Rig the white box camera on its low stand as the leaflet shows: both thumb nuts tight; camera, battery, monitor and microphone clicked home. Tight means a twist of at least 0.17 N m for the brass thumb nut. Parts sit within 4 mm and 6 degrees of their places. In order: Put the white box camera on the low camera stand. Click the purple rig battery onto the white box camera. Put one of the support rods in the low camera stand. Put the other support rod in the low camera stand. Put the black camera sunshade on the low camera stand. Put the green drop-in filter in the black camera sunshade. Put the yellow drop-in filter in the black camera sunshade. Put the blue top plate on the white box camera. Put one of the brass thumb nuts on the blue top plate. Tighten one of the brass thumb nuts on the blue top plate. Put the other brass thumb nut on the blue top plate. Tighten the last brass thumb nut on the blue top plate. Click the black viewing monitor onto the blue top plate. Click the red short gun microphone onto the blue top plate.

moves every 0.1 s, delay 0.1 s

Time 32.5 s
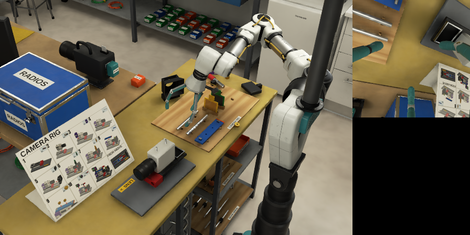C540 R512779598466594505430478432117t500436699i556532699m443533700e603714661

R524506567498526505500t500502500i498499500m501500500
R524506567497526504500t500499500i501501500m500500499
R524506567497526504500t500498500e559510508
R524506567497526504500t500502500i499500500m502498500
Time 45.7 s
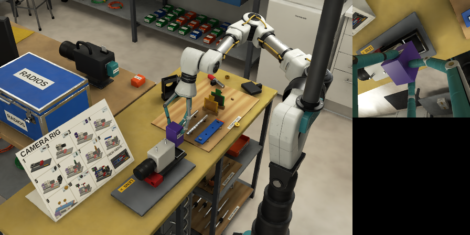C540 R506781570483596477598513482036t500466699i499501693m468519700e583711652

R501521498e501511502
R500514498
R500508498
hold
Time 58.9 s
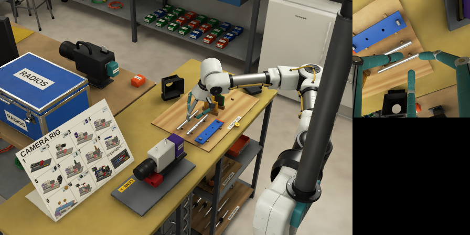C540 R523793605480596520404477514035t500476700i521512700m479512699e627722571

R514536544487536501500
R511529535490529500500
R509521525493521500500
R506511514496512500500
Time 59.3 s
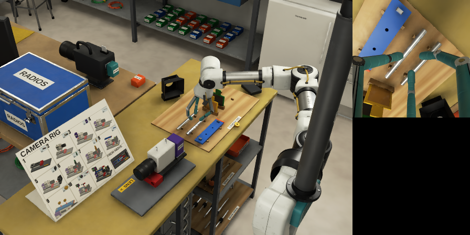C540 R527805619485598511416481551035t500476700i521512700m479512699e621723572

hold
R501500500
hold
hold
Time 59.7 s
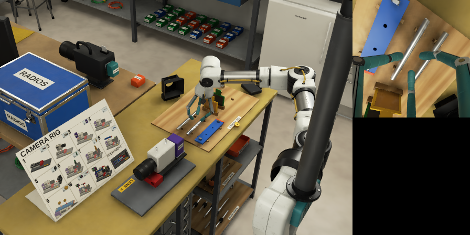C540 R528807621486599510420483558035t500476700i521512700m479512699e620724572

hold
hold
R500498499
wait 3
R501502499
R501507499
R500514500
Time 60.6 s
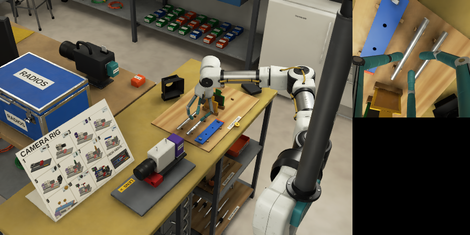C540 R528807622486599510420483558035t500476700i521512700m479512699e620724572

R500520500
R499523500
R499523500
R499518500
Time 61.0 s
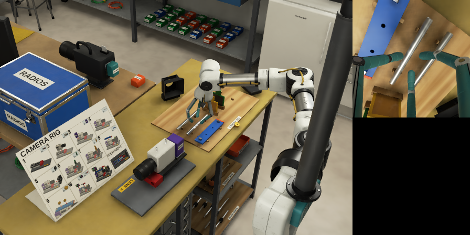C540 R528814622486599510420483558035t500476700i521512700m479512699e619726573

R500512499
R500506499
R500502498
hold
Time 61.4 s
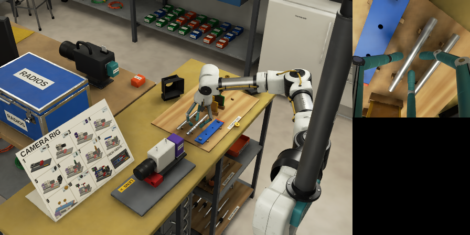C540 R528818622486599510420483558035t500476700i521512700m479512699e618727573

Rt500504500i497498500m502499501
Rt500506500i495497500m506496501
Rt500506500m509495500
Rt500506500i495497500m505497500
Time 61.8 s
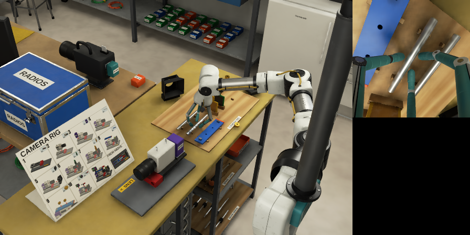C540 R528818622486599510420483558026t500481700i517510700m483510700e618727573

Rt500502499i498499499m502499499
Rt500505498i494497498m506496498
Rt500509497i490494496m511493496
Rm509494496
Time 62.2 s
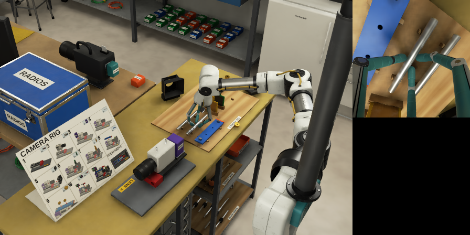C540 R528819622486599510420483558017t500484699i513508699m489508699e618727573

Rt500510497m506494497
R500497499i499495499m501494499
R500494499t500509497i500494499m500493499
R500490498
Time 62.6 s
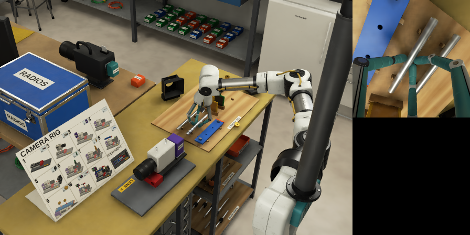C540 R528818622486599510420483558012t500484699i508507697m493507698e618727573

R500485498i496495498m505494498
R500481498e501493500
R501478499e501493500
R501480499e501493500
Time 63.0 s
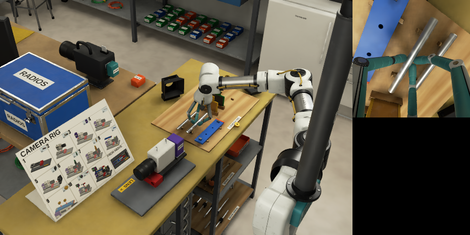C540 R528814622486598510420483558011t500484699i508507697m494507698e619726573

R501484498
R501489498
hold
hold
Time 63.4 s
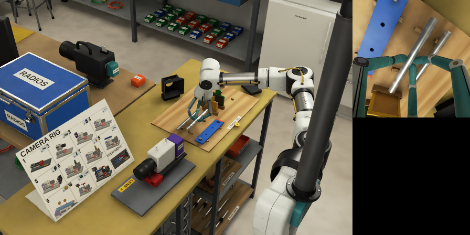C540 R528810622486598510420483558011t500484699i508507697m494507698e619724573

hold
hold
R494495496502500501500
R486491493505501502500
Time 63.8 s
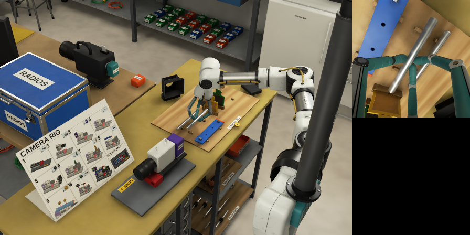C540 R528810622486598510420483558011t500484699i508507697m494507698e619724573

R473484488509501505500
R461478484512501507500
R450473479515502510500
R443470476517502512500
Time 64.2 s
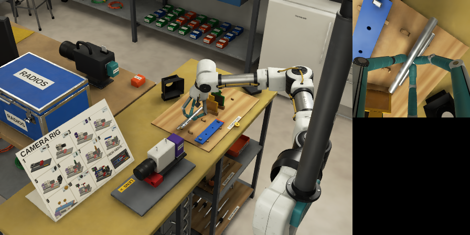C540 R517804619480596521423471556011t500484699i508507697m494507698e618724573

R440469474518502514500e483500502
R439469471517501515500e481501502
R443473466515500515500e483502501
R446477458511499515500m503493498e482506501
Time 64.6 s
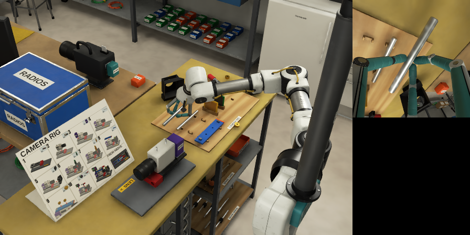C540 R497795612467586539429451551011t500484699i508507697m494507698e612724573

R451482451507499513500e479506501
R455486445503498511500e477507500
R458488442499498508500e473503500
R459489441497498507500e471502499
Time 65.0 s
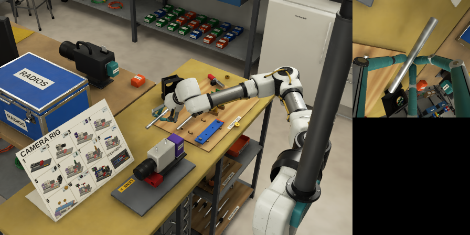C540 R482789597456579543436439547011t500484699i508507697m494507698e604726573

R459490439495497506500e466502498
R458489440494497506500e464501497
R458489439494497505500e464500496
R458489439494497505500
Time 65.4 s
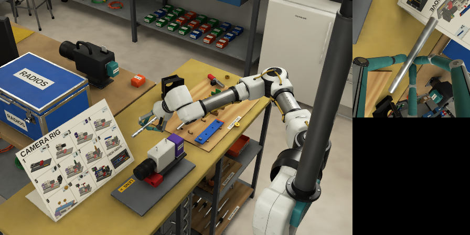C540 R468787578450579537438438548011t500484699i508507697m494507698e593726573

R458489439494497504500
R459489440493497504500
R459489441493497504500e458500489
R460490441493497503500e457498487
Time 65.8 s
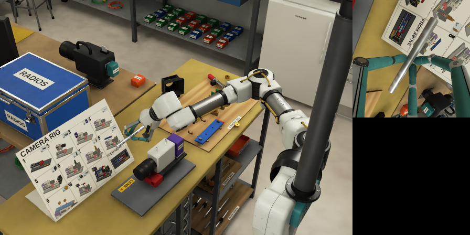C540 R455784559446579530439439551011t500484699i508507697m494507698e580726570

R463495440493498500500e454497484
R468501440492499496500e452498481
R476512439492499491500e453499479
R484523439491500486500
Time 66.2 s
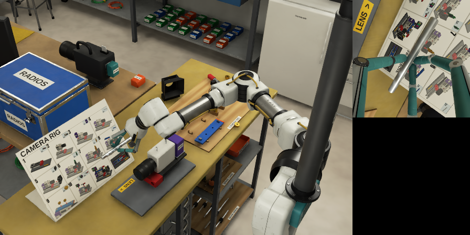C540 R444784541448582522437445555011t500484699i508507697m494507698e564725564

R492532439492501482500
R496538439492501480500
R498540440493502479500
R499540442494502479500
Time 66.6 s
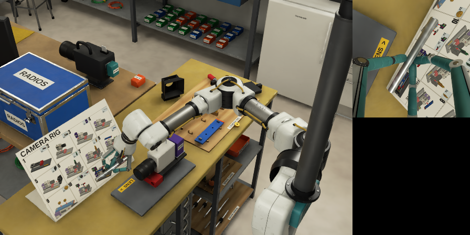C540 R443796522466593515428464559011t500484699i508507697m494507698e548727554

R502537451496502481500e458509464
R505534463497502484500e469509471
R511526482498501489500
R515520499499501494500
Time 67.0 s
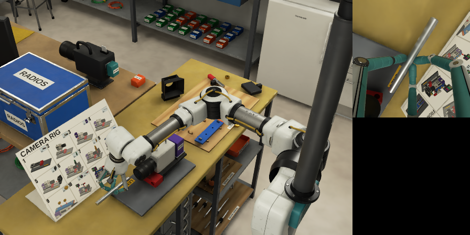C540 R445808509484598512424480562011t500484699i508507697m494507698e537730545

R517514511
R517512517
R514508515
R511506511
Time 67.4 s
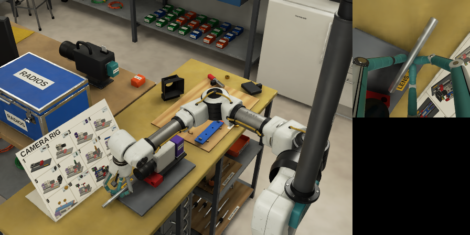C540 R450812513486598511424482563011t500484699i508507697m494507698e541732548

hold
hold
Ri497494499m503492498
hold
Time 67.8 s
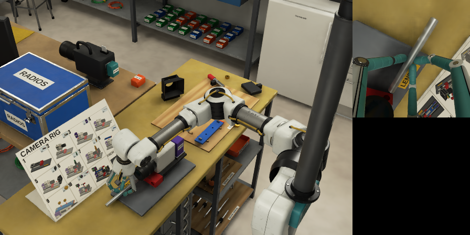C540 R452813515486598511424482563011t500484699i508507697m494507698e543733549

hold
R502498501i496495498m504495498
R503498502500500499500
R506498505
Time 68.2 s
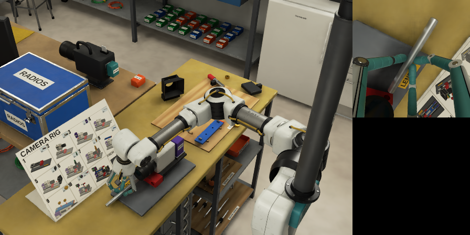C540 R452813515486598511424482563011t500484699i508507698m494507698e543732550

R508498507
R509498508
R508498508
R507498506
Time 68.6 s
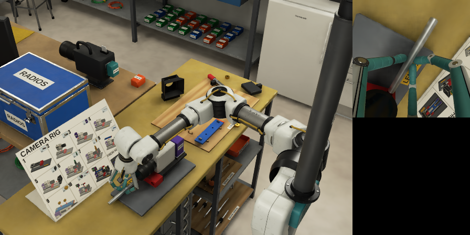C540 R455813518487599511424483563011t500484699i508507698m494507698e545732552

R505499505
R504499504
R503499502
hold
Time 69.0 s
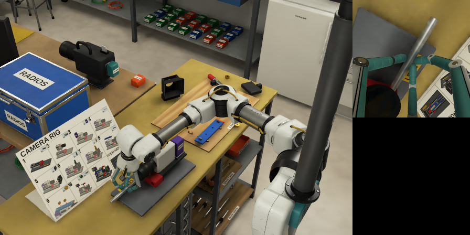C540 R456813519487599511424483563011t500484699i508507698m494507698e547732553

hold
R501499500m502493498
R500499498
R498499496
R497498494
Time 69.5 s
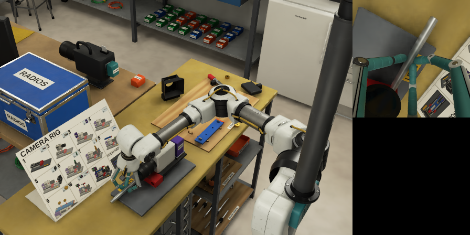C540 R456813519487599511424483563011t500484699i507507697m494507697e547732553

R496498493
R496498493e493497495
hold
hold
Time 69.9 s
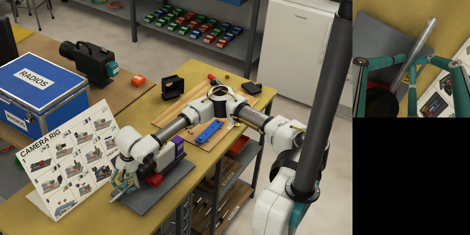C540 R455813518487599511424483563011t500484699i507507697m494507697e545732551

R500499498
R500499498500499500500
hold
hold
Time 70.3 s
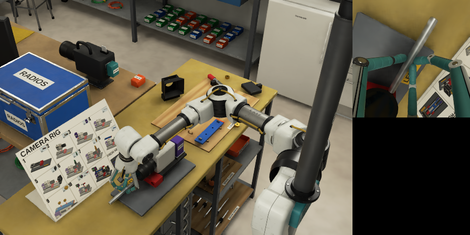C540 R454813517487599511424483562011t500484699i507507697m494507697e545732551

hold
R501499500500500501500i498495498m502493498
R502499501
R503499502499501502500
R504499503
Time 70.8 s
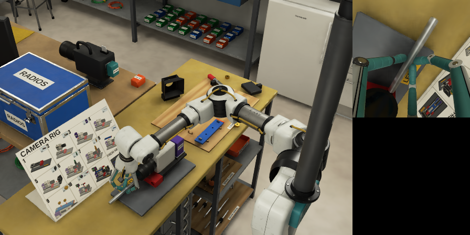C540 R455813518487598511423483562011t500484699i507507697m494507697e546732552

R504499503
R505499503
R504499502
R503498502
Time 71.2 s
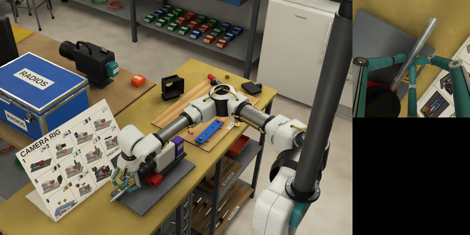C540 R456813519486598510424482563011t500484699i507507697m494507697e548732554

Ri499495499m502492498
hold
hold
hold
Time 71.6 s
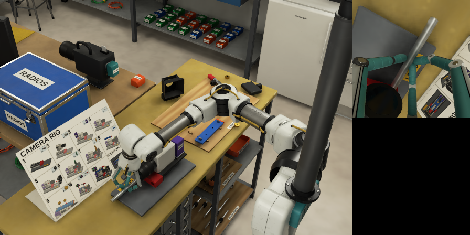C540 R456813520486598510424482563011t500484699i507507697m494507697e548732554

R502499500
R503499502501500499500
R505499504502500498500
R506499506504501497500
R506499506508502494500
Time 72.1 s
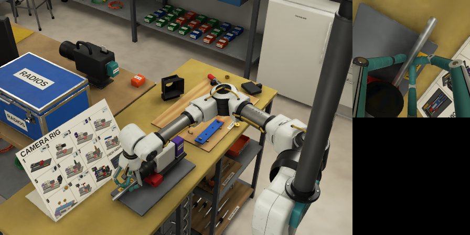C540 R457813521487598512424482563011t500484699i507507697m494507697e548732554

R506499506512503491500
R505500505515503488500
R505500503517504486500
R504500503517504486500
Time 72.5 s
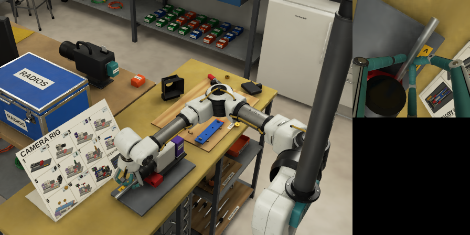C540 R460813524498597525424482563011t500484699i507507697m494507697e542730549

R504500502517504487500t500510497i500495500e467494468
R504500502514503490500
R505499503511502492500
R505499503
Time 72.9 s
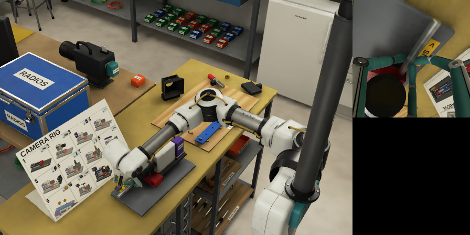C540 R462813527511591540424482563011t500484699i507507697m494506697e533728540

R504499503
R503499502
hold
hold
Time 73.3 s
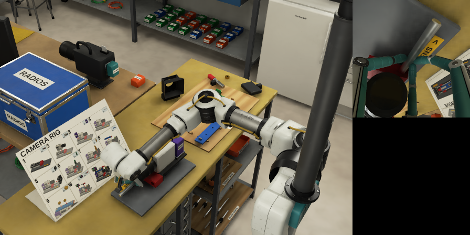C540 R463813528513590542424482562011t500483699i507507697m494506697e533728540

R501499499
R500499499t500508498i499496499m501495499
Rt500503500i500499500m500498500
Rt500499500i501500500m499500500
Rt500499500i501501500m499501500
Rt500498499i502501500m498501500
Ri503501500m497501500
Rt500495500i507503501m492503501
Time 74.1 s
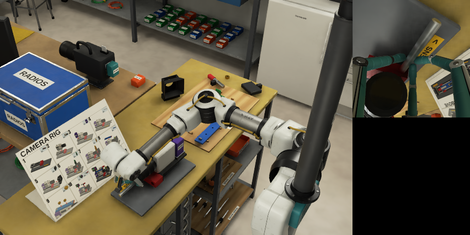C540 R463813528513590542424482562015t500481699i509508698m493508697e533728539

Ri508503501m490504501
Ri507502501m491503501
Ri505501501m495501501
R500498498m497500501
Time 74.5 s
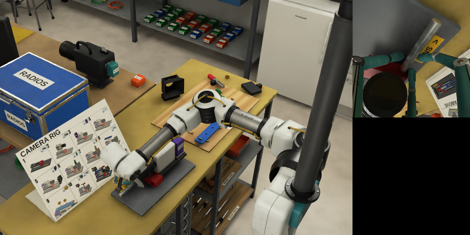C540 R463813528513590542424482562031t500477699i518511699m482511699e533728539

R500495497
R500491496
R499485494
R498478492
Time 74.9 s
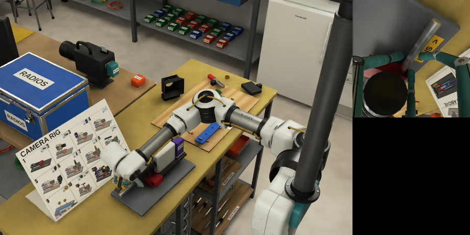C540 R463812527513590542424482562033t500477699i520511699m480511699e532727539

R497472490
R497468488e497481496
R497466487e496473494
R497464487e493468491
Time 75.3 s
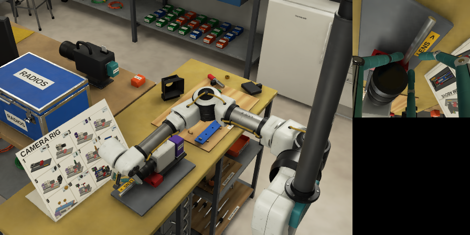C540 R462804525513590542424482562033t500476699i520511699m480511699e531722538

R497464486e495468491
R497464487500500500500e497466491
R498462489499499502500e500464494
R500460492499498505500e509465503
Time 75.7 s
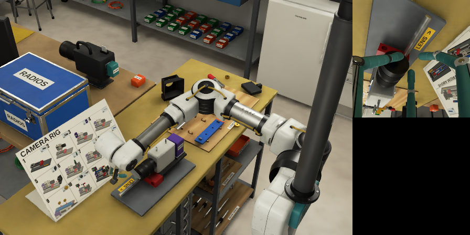C540 R461793521513590543424481562033t500476699i520511699m480511699e530711536

R506457503497496511500e527468523
R513454516495493517500e550473545
R522452530493490524500e574479563
R529451540492488529500e594494572
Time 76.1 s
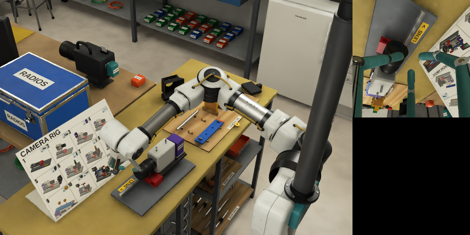C540 R461780522499592540424474559033t500476699i520511699m480511699e542701546

R534454545493487530500e604507569
R535460549495488528500e607515559
R535474551498490524500
R534488552500493519500
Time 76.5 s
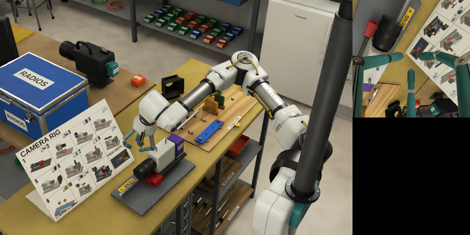C540 R469767537466589531428454552033t500476699i520511699m480511699e574704566

R533502553502496512500
R532511555504499507500
R532517556505501502500e555518508
R532520556506502499500e549514505
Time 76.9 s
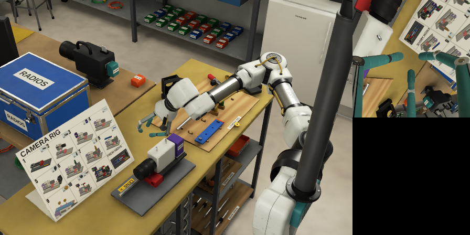C540 R478766554452583530432444547033t500476699i520511699m480511699e597712572

R532520557506503497500
R532521557506504497500
R532521558506504497500
R532521558506504496500
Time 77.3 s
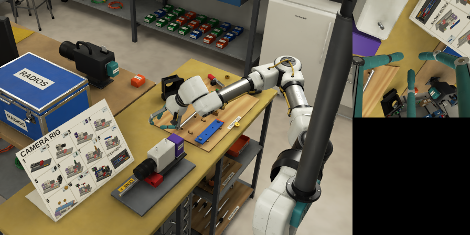C540 R488773573455582537433442546033t500476699i520511699m480511699e609716573

R532520557505504496500
R532519557504504496500i501501500m499501500e531508498
R531521557503503495500e527506497
R531522557501503494500e522505497
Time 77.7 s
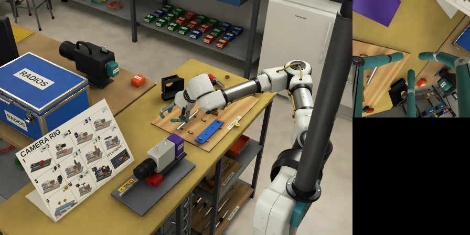C540 R498780592460582542432443546034t500476699i520512699m480512699e619719572

R530527556497502493500e516506498
R529531555493502492500e511505498
R528537553490500493500e505504500
R526540551488499494500
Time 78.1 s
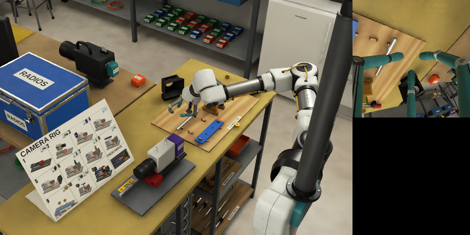C540 R508789610468586540429450550035t500476699i521512699m479512699e623720572

R525540548486497496500
R523537543486497497500
R518530534488497498500
R513521524492498499500
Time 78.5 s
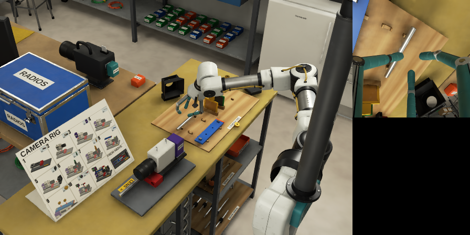C540 R516803624472592526425462554035t500476699i521512699m479512699e621722572

R507511513
R504504505498499500500
hold
hold
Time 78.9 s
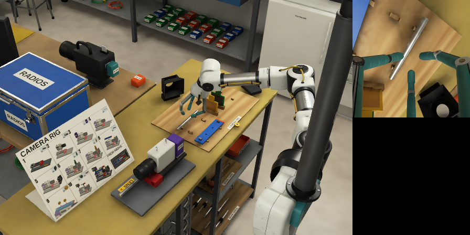C540 R518807629472594520424465555035t500476699i521512699m479512699e620723572

hold
hold
R499502499
R499507499500501500500
R497515500
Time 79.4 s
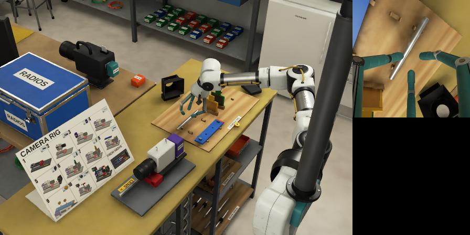C540 R518808629472594519424466555035t500476699i521512699m479512699e620723573

R497520500501501499500
R497523501
R497521501
R497517500
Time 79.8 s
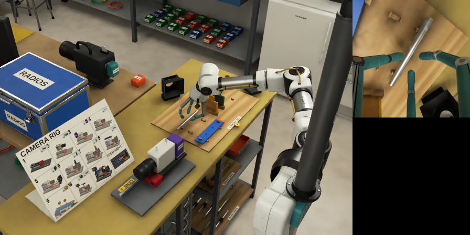C540 R517815630473594520424466555035t500476699i521512699m479512699e617725573

R498512500
R499506499
R500503499
hold
